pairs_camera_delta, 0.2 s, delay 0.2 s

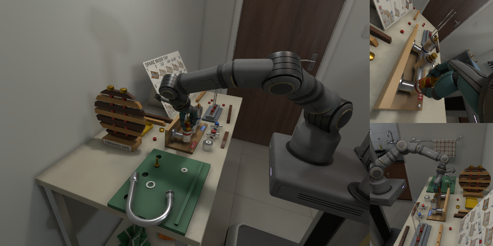R 10 13 796, -6 87 49, 71 -30 63, 22, tips 13 22 104, 20 57 105, 6 58 105. Base. Camera 493, 6 -87 -49

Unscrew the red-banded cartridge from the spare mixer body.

position x=-1 y=-1 z=+0 rotation rx=+2.9 ry=-40.3 rz=-22.5 grip=-15 thumb thumb_x=+3 thumb_y=+24 thumb_z=-9 index index_x=-2 index_y=-15 index_z=-5 middle middle_x=-1 middle_y=-13 middle_z=-5 | base forward=+0 left=+0 turn_left=+0.0
